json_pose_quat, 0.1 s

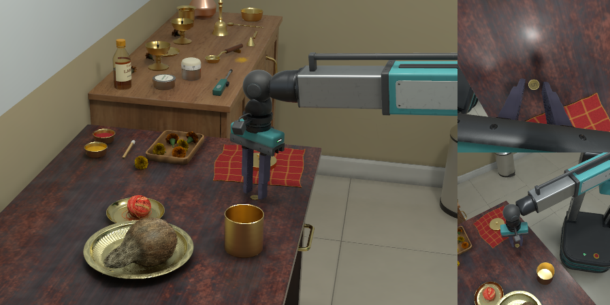R 457 -545 22, 0 0 -100, 28 -96 0, 35. Camera 1410 786 885, -50 -76 -42, -84 54 1
{"arm": {"position": [0.457, -0.545, 0.022], "rotation": [0.000, -0.990, -0.140, -0.001], "gripper": 0.035}}

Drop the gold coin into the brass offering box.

{"arm": {"position": [0.457, -0.545, 0.017]}}
